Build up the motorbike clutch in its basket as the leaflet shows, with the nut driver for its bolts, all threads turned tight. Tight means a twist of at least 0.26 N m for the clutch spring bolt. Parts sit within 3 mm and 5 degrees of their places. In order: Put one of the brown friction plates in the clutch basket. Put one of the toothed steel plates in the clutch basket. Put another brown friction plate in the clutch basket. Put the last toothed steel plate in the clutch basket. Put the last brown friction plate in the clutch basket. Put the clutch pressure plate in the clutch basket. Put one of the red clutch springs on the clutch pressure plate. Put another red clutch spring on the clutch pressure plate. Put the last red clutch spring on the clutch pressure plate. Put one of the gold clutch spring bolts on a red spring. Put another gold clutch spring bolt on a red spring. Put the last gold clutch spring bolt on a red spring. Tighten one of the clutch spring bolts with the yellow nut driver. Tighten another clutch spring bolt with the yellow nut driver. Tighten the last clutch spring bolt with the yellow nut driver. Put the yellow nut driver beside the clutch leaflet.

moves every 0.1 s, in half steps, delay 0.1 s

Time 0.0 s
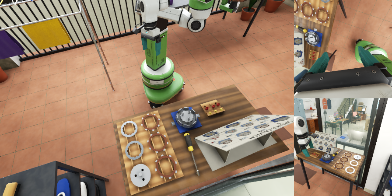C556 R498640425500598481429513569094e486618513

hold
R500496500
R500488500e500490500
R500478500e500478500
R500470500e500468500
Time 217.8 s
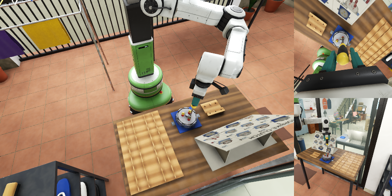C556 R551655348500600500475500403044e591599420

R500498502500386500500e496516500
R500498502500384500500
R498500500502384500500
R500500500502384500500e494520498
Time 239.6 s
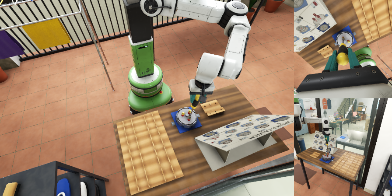C556 R551656348500600500400500504033e592593420

hold
hold
R498498500500490500500
R498498500500448500500e500502500
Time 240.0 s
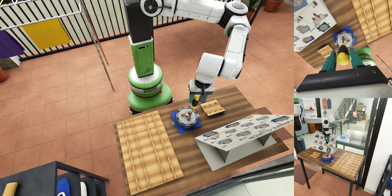C556 R551656348500600500400500503044e592593420

R500498500500408500500
R500500500500388500500e498512500
R500500500500384500500
R500498500500384500500
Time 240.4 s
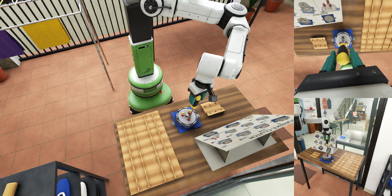C556 R551656348500600500419500441044e592596420

R500498500500384500500e498516502
R500498500500384500500
R500500500500386500500
R500500500500386500500e494520498
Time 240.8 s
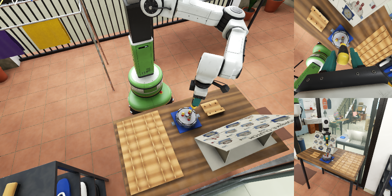C556 R551655348500600500491500400044e591600420

R500500500500384500500
R500500500500384500500
R500500502500384500500e494520500
R498498500500384500500
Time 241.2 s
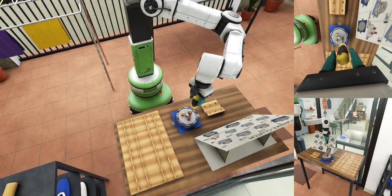C556 R551656348500600500568500427044e590605421

R500498500502384500500
R500500500500386500500e492526500
R500500500500386500500
R500500500500384500500
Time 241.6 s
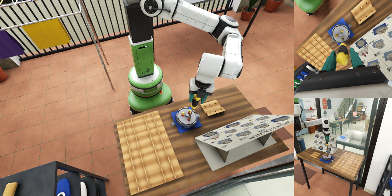C556 R551656348500600500600500502044e588610421

R498500500500384500500e490524498
R500500500500386500500e500498500
R500498502500390500500e500498500
R500500502500390500500e500500500
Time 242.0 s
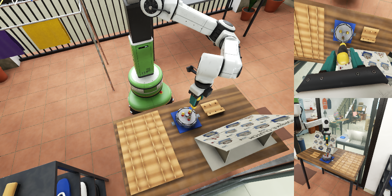C556 R551656348500600500565500576044e587613421

R498500500500390500500e502498500
R500498500500390500500
R500498500500390500500e500500500
R498500500500388500500e502496502
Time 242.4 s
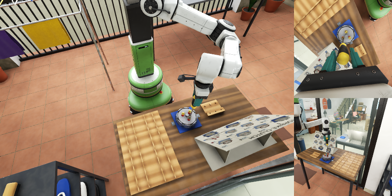C556 R551656348500600500490500600044e587613420

R500500500500390500500
R500500500500424500500e494516500
R500500500500466500500
hold
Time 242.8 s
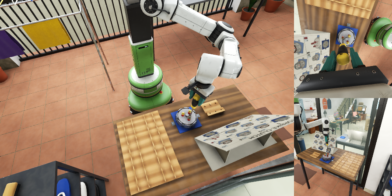C556 R551656348500600500432500574044e586615420

hold
R500498500500502500460
R500498502500502500460
R500500500500500500460
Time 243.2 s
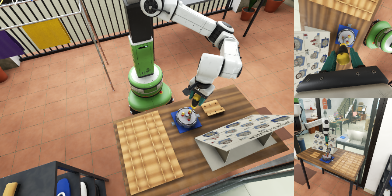C556 R551655348500600500432500573041e586615420

R500500500500500500460
hold
hold
R500500500498504500500
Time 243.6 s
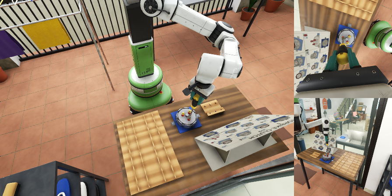C556 R551656348500600500432500573032e586615420

R498500500500540500500e516462503
R498500500500586500500e520444499
R500500502500612500500
R500500502500618500500e510470500
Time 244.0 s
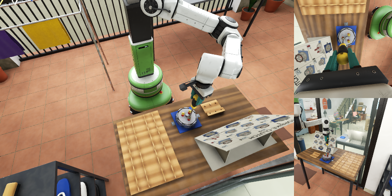C556 R551656348500600500477500597031e589607421

R500500500500618500500
R500500500500620500500e508472500
R500500500500620500500
R500500500500620500500
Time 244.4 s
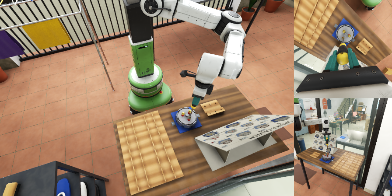C556 R551656348500600500560500580031e590602420

R500500500500620500500e504476496
R500500500500620500500
R500500500498620500500e504474498
R500500500500620500500
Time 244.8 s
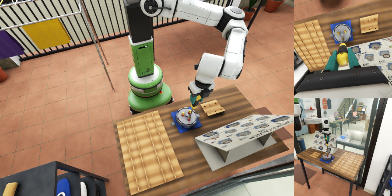C556 R551656348500600500600500505031e591597420

R500500500500618500500
R498500500500618500500
R500500502498620500500
R500500500500620500500
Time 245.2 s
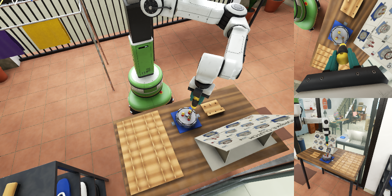C556 R551656348500600500568500427031e592594420

R500500500500620500500
R500500500500618500500
R500500500500594500500
R500500500500564500500
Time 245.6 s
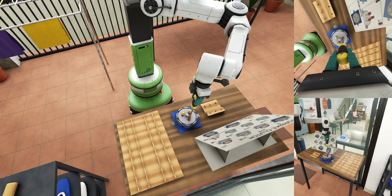C556 R551656348500600500501500400031e592593420

R500500500500546500500
R500500502500540500500
R500500502500540500500
R500500500500540500500
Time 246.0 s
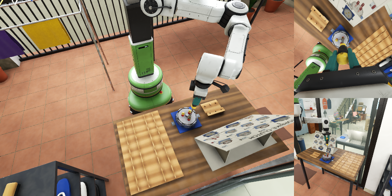C556 R551656348500600500467500406031e592592420

R500500500500540500500
R500500500500540500500
R500500500500532500500
R500500500500522500500e498512500
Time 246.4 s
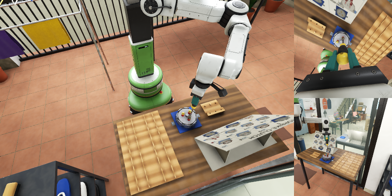C556 R551656348500600500441500420031e592592420

R500500500500518500500
R500500500500516500500
R500500500500516500500
R500500500500516500500
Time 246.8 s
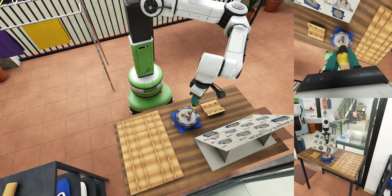C556 R551656348500600500432500426031e592593420

R500500500500516500500e500506502
R500500500500516500500e498516502
R500500500500496500500e500494498
Re502488500
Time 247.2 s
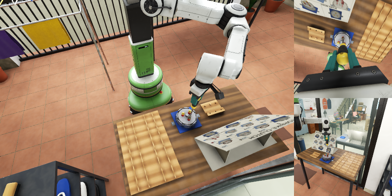C556 R551656348500600500429500430031e592594420

hold
hold
hold
R500492500500500500504
R500484500
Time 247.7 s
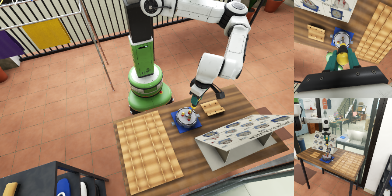C556 R551655348500600500430500429031e592593420

R500476500e500494498
R498476496500502500500e498500494
R497480478500514500500e495498480
R496486452500528498500e488496457
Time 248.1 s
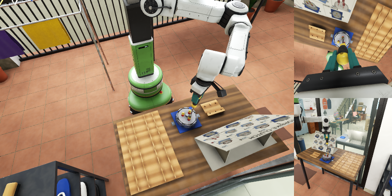C556 R551651346500600500427500431032e592592418

R497492428496536496500e481490439
R496500412492536496500e477490435
R496516398482536491500
R497534386473536487500
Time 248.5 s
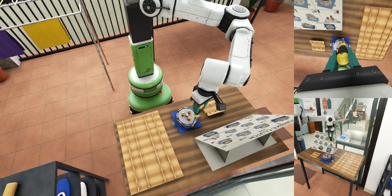C556 R550651328503600494412500453032e587591405

R495556382467534485500
R495572382463534486500
R493582388464536490500e471552471
R494580400470534493500e467550469
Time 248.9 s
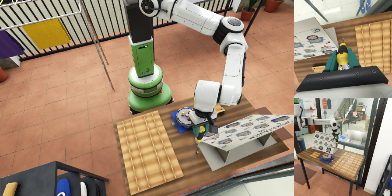C556 R549664306507596472404500474032e582598398

R495570418480522495500
R497558438490508498500
R498538464
R499520488496500500500
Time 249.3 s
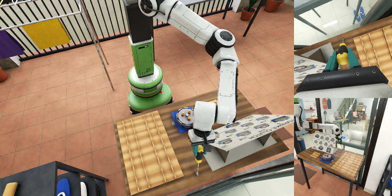C556 R548678290506592461401500487032e573608389

R498510510
R497512524
R495518532
R494524540
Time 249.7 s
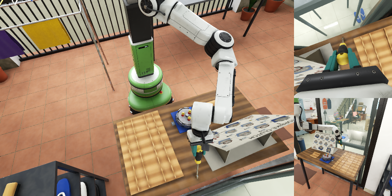C556 R548680293506590458401500486032e575610393

R492530544
R494534546
R492540548
R492546548
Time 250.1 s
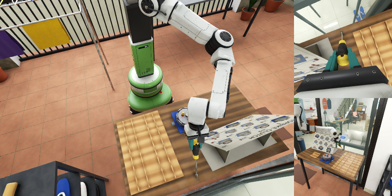C556 R546687303506590458401500487031e578614400

R492550546e505518524
R494554544e503520522
R494556540
R494558536
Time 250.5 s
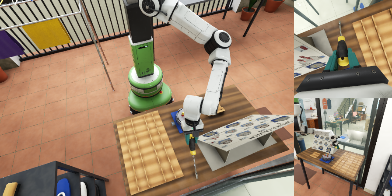C556 R545697311506590458401500487032e579619406

R497558532
R497560528
R497558522
R497556518
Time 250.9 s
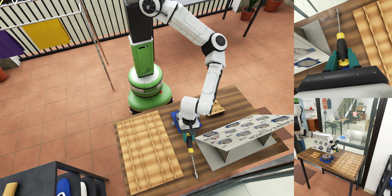C556 R544709317506591458401500486032e577625409

R497550512
R498544510
R498538506
R500530504
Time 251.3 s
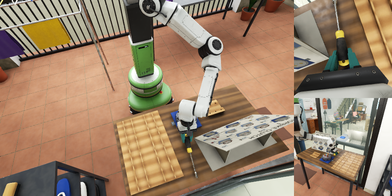C556 R544719319506591458401500486032e574630410

R500516502
hold
hold
R500500500500500500500
hold
hold
hold
R500498500
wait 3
R500500500500500500515
hold
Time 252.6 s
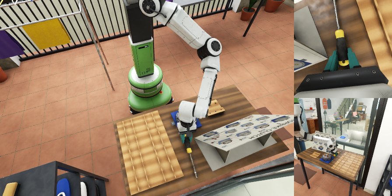C556 R544720319505591458401500487031e574630410

hold
hold
hold
hold
hold
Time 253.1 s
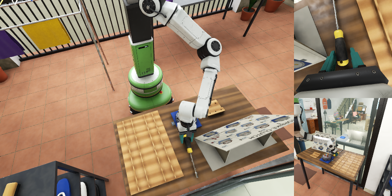C556 R544721319506591458401500487046e574630410

hold
R500494500
R498476502502500500500
R500452502
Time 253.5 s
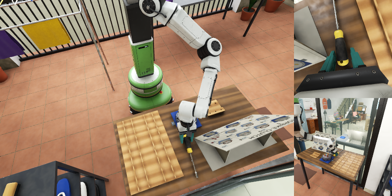C556 R544719319505591459401500487046e575629410

R500422506502500500500
R499402512
R497396520
R495402526
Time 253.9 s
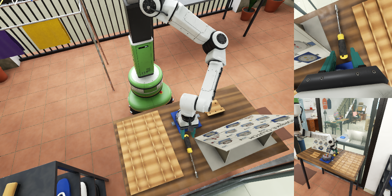C556 R544700322505591459401500487046e581620413

R497422524
R499444518
R500472510
hold
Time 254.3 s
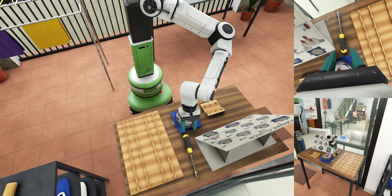C556 R543688325505591459401500487046e585613416

hold
hold
hold
hold
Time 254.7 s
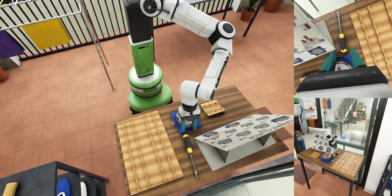C556 R543688325505591459401500487046e585613416

hold
hold
hold
hold
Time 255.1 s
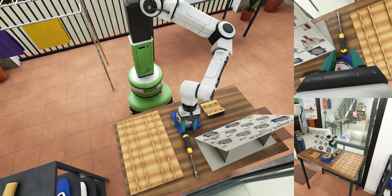C556 R543688325505591459401500487046e585613416

done
